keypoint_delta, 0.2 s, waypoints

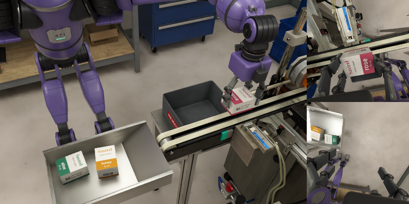R -440 488 404, 0 100 0, -92 0 -39, 128. L 279 608 644, -1 100 0, -93 -1 -38, 83. Camera 777, 0 70 72, 100 0 0

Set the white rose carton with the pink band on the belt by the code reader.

R500500500 L547503520506501502498499498
